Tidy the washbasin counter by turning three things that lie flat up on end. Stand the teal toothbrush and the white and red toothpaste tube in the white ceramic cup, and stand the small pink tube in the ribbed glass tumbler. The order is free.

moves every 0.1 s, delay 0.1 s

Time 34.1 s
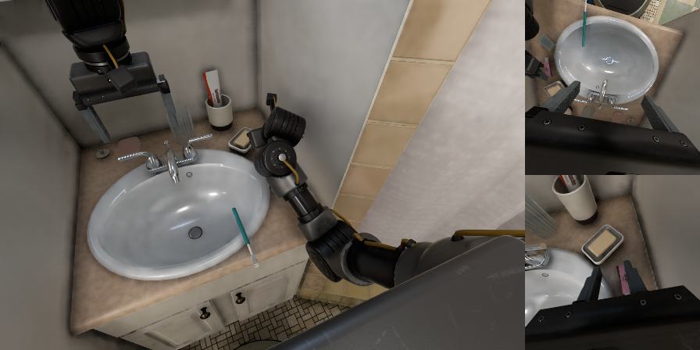C550 R500635390475574562592499538040e542634304 L442580342500600500407500462110e411507289 E478550

R525517471500506502500
R515510483500505501500
R507505493
hold
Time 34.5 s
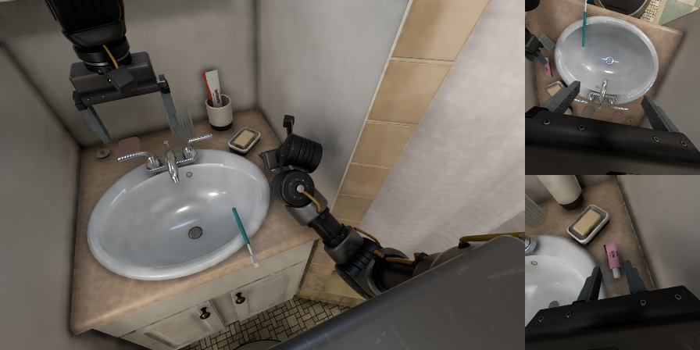C550 R507640382477573564595501533040e555638300 L442580342500600500407500462110e410507289 E478550

hold
R499511501493500497494
R500520501487500495500
R501524501489500496500
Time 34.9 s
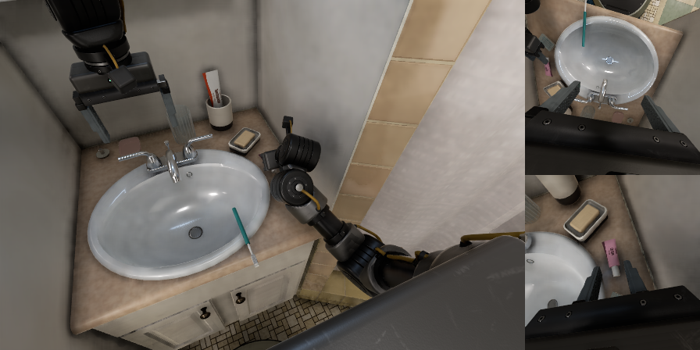C550 R507645382481581555595500532034e555636303 L442580342500600500407500462110e411507289 E478550

R500523500
R499518499
R500512498
R501506499
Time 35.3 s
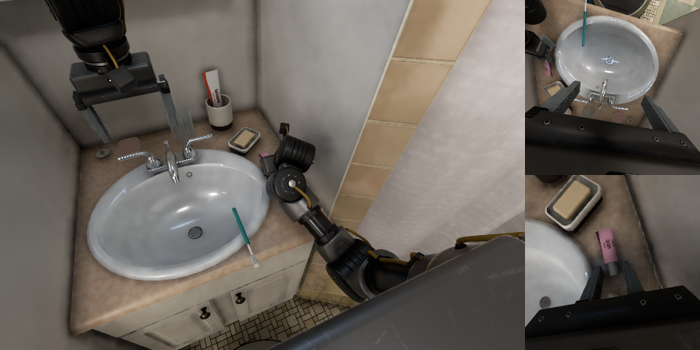C550 R507652382481582554594500533034e548638297 L442580342500600500407500462110e411507289 E478550

R501503500
hold
R500500500500500500466
hold
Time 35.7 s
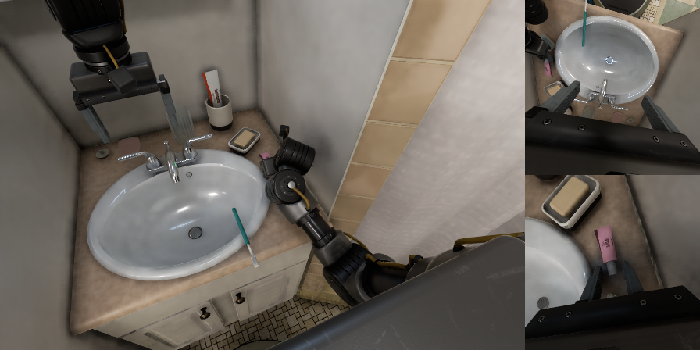C550 R507653382481582554595500533034e547639296 L442580342500600500407500462110e411507289 E478550

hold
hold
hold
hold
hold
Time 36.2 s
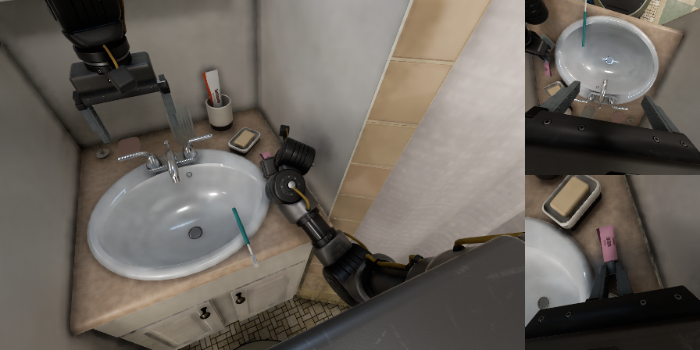C550 R507652382481582554595500533014e547639296 L442580342500600500407500462110e411507289 E478550

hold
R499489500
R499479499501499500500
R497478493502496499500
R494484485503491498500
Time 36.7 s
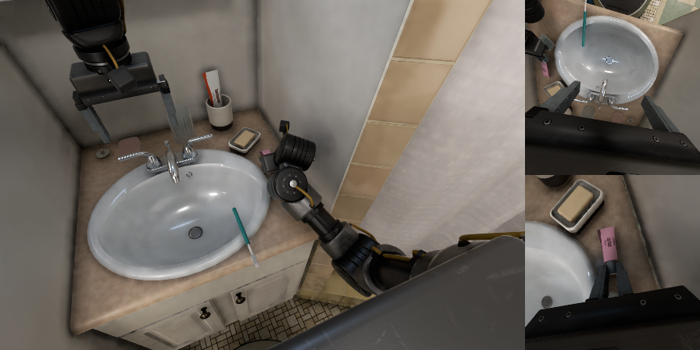C550 R506646381481581555594499535015e555636303 L442580342500600500407500462110e411507289 E478550

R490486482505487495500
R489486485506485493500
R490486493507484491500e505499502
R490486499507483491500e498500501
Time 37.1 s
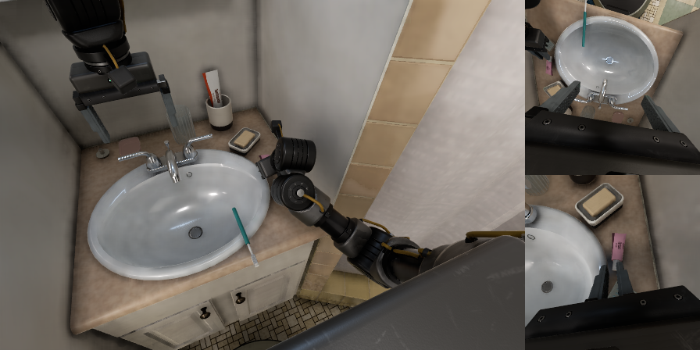C550 R502641376477579557584487552015e561635305 L442580342500600500407500462110e411507289 E478550

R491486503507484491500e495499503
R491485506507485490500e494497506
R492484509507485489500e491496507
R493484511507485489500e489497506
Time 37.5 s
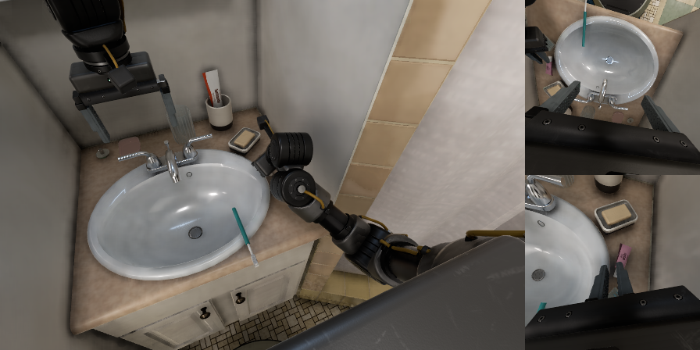C550 R499635378475577559567470567004e559634307 L442580342500600500407500462110e411507289 E478550

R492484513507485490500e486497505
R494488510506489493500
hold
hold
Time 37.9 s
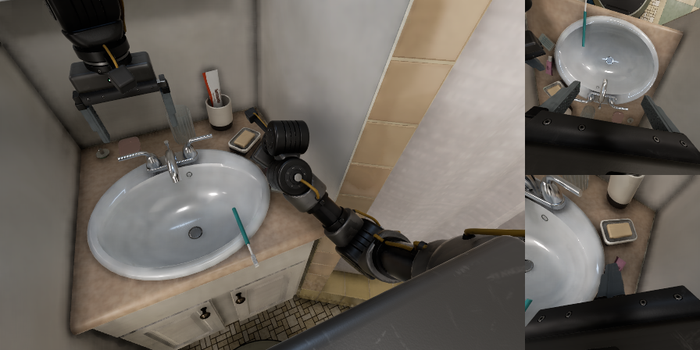C550 R496630382474575561553458574000e555633308 L442580342500600500407500462110e411507289 E478550

hold
R503504499498506503526
R505508499495511506500
R506510499494514508500
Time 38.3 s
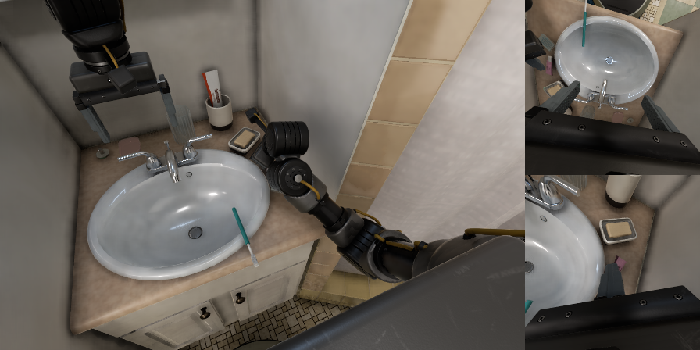C550 R497632381475575561560463571005e556633309 L442580342500600500407500462110e411507289 E478550

R506510499494515509500
R507510499494515509500
R507509498494514508500
R506509498494514508500
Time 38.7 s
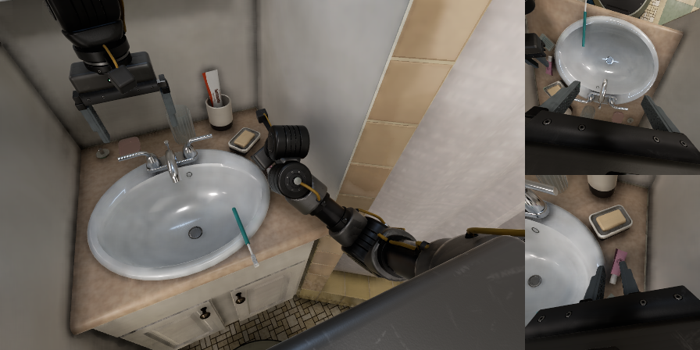C550 R500636381478578559577477559026e559632309 L442580342500600500407500462110e411507289 E478550

R506510499494515508500
R506510499494515508500
R506510499494514508500
R506510498494514508500
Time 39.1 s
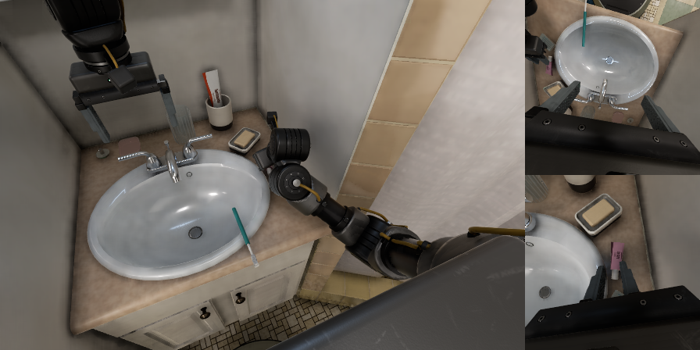C550 R503640380481580557590491542026e560632310 L442580342500600500407500462110e411507289 E478550

R505509498494513508500
R504505499496509505500
R501502499
hold
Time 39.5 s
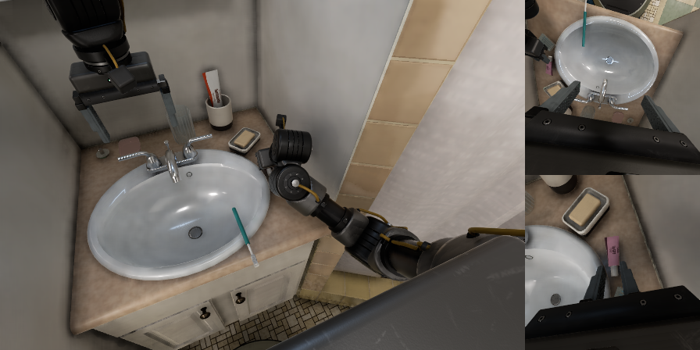C550 R504642380482582554595500530026e560632310 L442580342500600500407500462110e411507289 E478550

hold
R500508502501499500500
R500517504
R500518502500499500500
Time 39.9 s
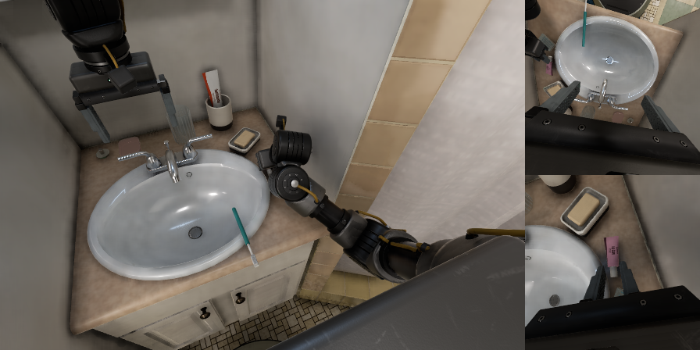C550 R504646381482582554595500531026e556635305 L442580342500600500407500462110e411507289 E478550

R500513501
R501508501
R502506500
R504503501
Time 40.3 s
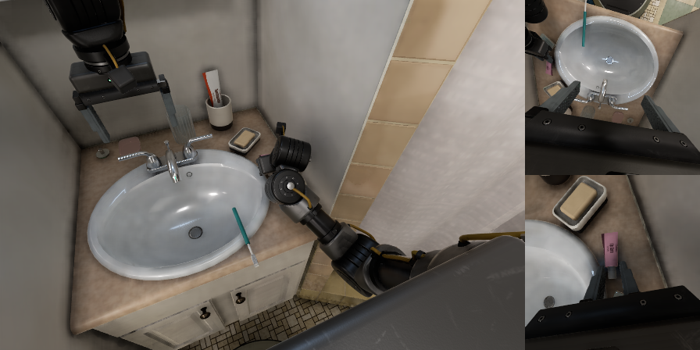C550 R504650381481582554595500532026e552637300 L442580342500600500407500462110e411507289 E478550

R506502502
R505502500
R502504496
R500505495
